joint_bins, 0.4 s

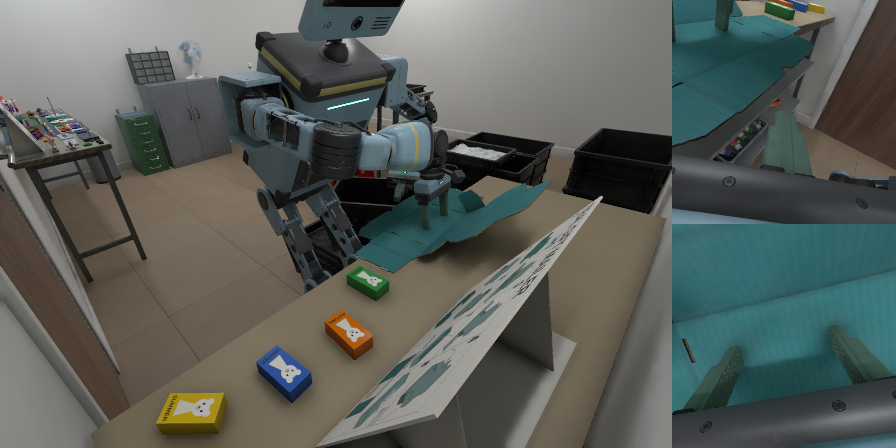R joints 114 10 -99 99 -107 80 -91, 468 24 16, 18 1 -98, 4 -100 0, 87. L joints 25 67 -55 137 -105 -1 -46, 280 103 -5, 39 -89 -25, -92 -40 0, 0. Torso joints 377. Base. Camera 870 -717 478, -64 58 -50, 69 72 -5

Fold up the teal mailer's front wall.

128 128 128 128 128 128 128 203 196 125 66 105 94 108 180 0 128 128 128 128
